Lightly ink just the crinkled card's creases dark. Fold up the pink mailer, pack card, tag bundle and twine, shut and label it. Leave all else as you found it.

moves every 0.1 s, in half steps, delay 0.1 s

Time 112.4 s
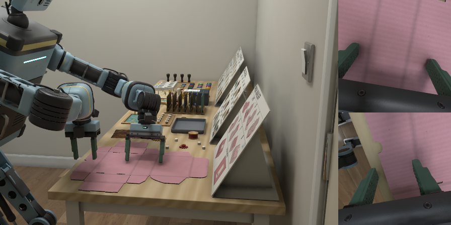C514 R430624592504600499599495484056e424562517 L481630598493588454401500514110e446577689

L500508500
L500522500
L500530500
L500532500
hold
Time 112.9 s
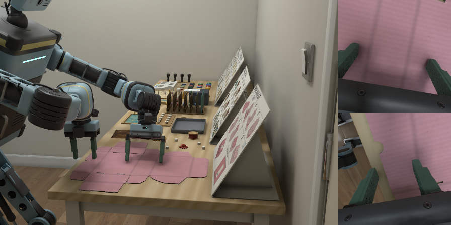C514 R429624593505600499599495484056e424562517 L481630598493588453401500514110e445577689

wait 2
R506502499
R506506499 L500534500
R507510498
R507512498501498498500 L500532500
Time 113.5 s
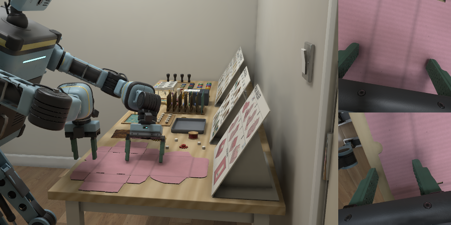C514 R430625593505600499599495484056e424563517 L481630598493588453401500514110e445577689

R507512498
R507510498
R506510499
R504512498
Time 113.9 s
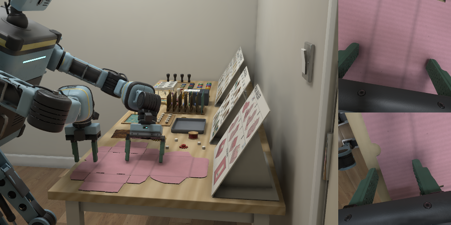C514 R431627593506600499599494485056e424564517 L481630598493588453401500514110e445577689

R503512500
R503512500
R503512500
R504512498
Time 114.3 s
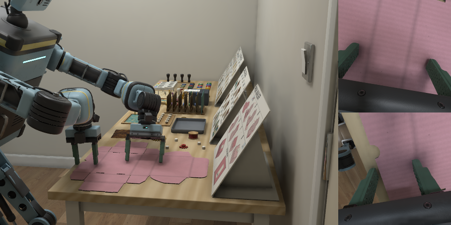C514 R431630593505600499599495485056e423565517 L481630598493588453401500514110e445577689

R503502500
hold
hold
R504502498
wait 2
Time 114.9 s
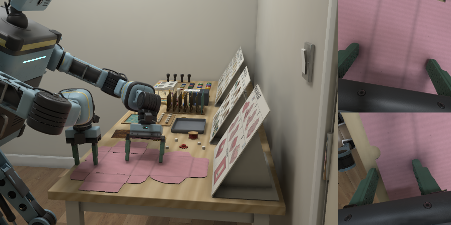C514 R431630593505600499599495485056e423565517 L481630598493588453401500514110e445577689

R510502498
R514502496500500497500
R517502495499502494500
R517502495498502493500
R515500497
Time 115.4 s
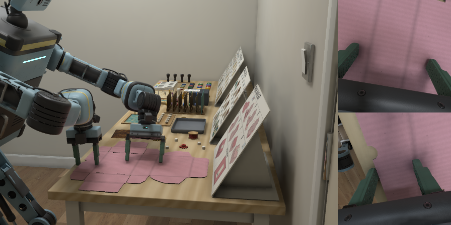C514 R432630592507600499599493484057e423565517 L481630598493588453401500514110e445577689

R514496498
R515490497
R514484498
R514482498
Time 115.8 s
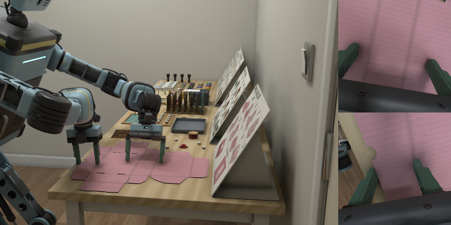C514 R432628592507600498598492484058e424564517 L481630598493588453401500514110e446577689

R517480498
R520478498 L497534500
R518480497
R507490501 L497534500503500500500
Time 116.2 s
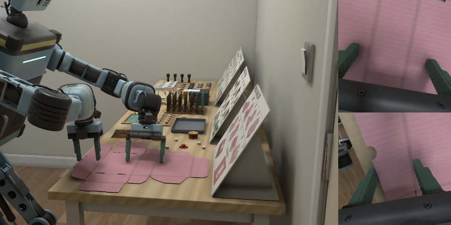C514 R433624592507600498599492485058e424562517 L481630598493588452401500514110e445577689

R496502502
R486518502
R490526500
R497528500
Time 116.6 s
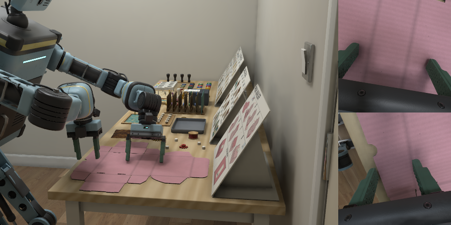C514 R432625592509600498598491484056e424563517 L481630598493588452401500514110e445577689

R504524501
R510514500499500494500
R514502498500500490500
R513500497501500493500
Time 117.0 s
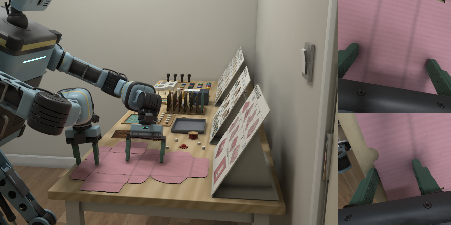C514 R432629592511599498598488484056e424565517 L481630598493588452401500514110e445577689

R510500498500500497500
hold
hold
R510490498497500485500
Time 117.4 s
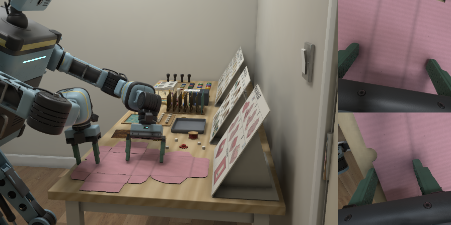C514 R432629592513599498598487485057e424565517 L481630598493588452401500514110e445577689

R513476497495500471500e511482509
R518462497494500459500
R529454495494502457500
R543454494493502464500
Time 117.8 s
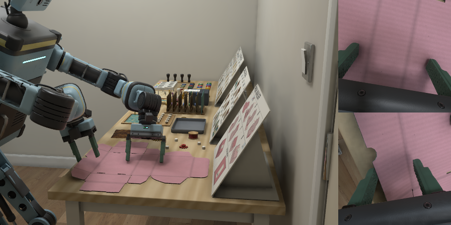C514 R433623592534594495593466486059e425563519 L481630598493588452401500514110e445577689

R557460492496502473507
R568472488498502483500
R571486485499500489500 L494536501
R565500486499500492500
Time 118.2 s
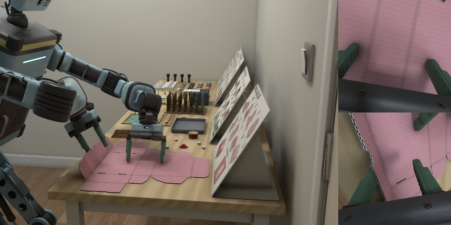C514 R443616591547588493587452486058e427558520 L482630598493588452401500513110e446577689

R558514488498502493500
R546522491498502493500e500498500
R532520492
R518514497
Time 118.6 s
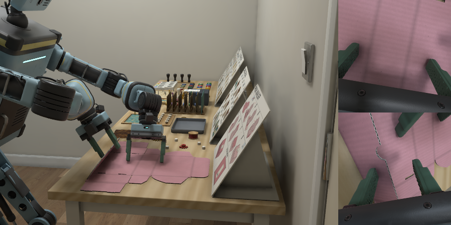C514 R453618589551585492584448486056e427557518 L482630598493588452401500513110e445577689

R510508498498500499500
hold
hold
R482490501502500507500
R459476506503500515500
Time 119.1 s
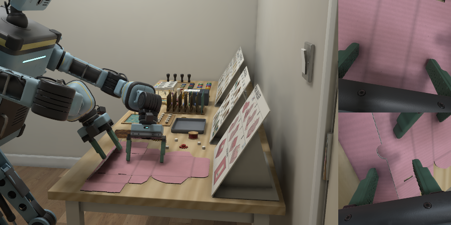C514 R454619589552585491584447487056e427557519 L482630598493588452401500513110e445577688

R454464506503500528500
R462454503506502541500
R479454491509510543500
R499462476513518541500
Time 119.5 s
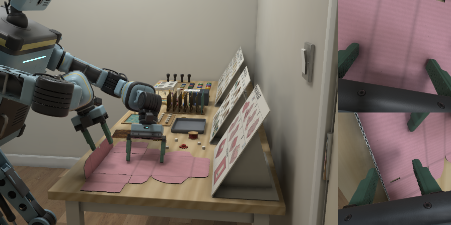C514 R445611590534594494593465485056e426553517 L482630598493588452401500513110e445577689

R525478453515534533500
R544492435514550521500
R553500427514556514500e466498450
R559502430514556514500
